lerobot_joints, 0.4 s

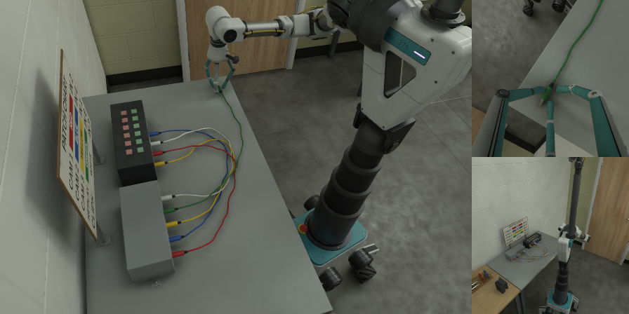R joints -40 39 41 120 52 -98 1, 199 -603 19, 0 -1 -100, 99 -14 0, 30, tips 0 -22 200, 19 11 199, -18 11 200. Torso joints 403. Base. Camera 736 369 920, -35 -53 -77, -86 51 4
{"j1.pos": -40.0, "j2.pos": 39.4, "j3.pos": 40.9, "j4.pos": 120.3, "j5.pos": 52.2, "j6.pos": -97.8, "j7.pos": 1.3, "grip.pos": 17, "thumb_x.pos": 0.0, "thumb_y.pos": -21.6, "thumb_z.pos": 199.7, "index_x.pos": 18.6, "index_y.pos": 10.9, "index_z.pos": 199.4, "middle_x.pos": -18.2, "middle_y.pos": 10.7, "middle_z.pos": 199.8, "t1.pos": 403.2, "forward.pos": 0.0, "left.pos": 0.0, "turn_left.pos": 0.0}

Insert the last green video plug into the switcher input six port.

{"j1.pos": -39.8, "j2.pos": 39.1, "j3.pos": 39.9, "j4.pos": 119.4, "j5.pos": 51.5, "j6.pos": -96.6, "j7.pos": 1.0, "grip.pos": 2, "thumb_x.pos": 0.0, "thumb_y.pos": -12.4, "thumb_z.pos": 199.7, "index_x.pos": 11.3, "index_y.pos": 6.6, "index_z.pos": 199.4, "middle_x.pos": -9.3, "middle_y.pos": 5.4, "middle_z.pos": 199.8, "t1.pos": 403.2, "forward.pos": -0.1, "left.pos": -0.1, "turn_left.pos": 0.0}
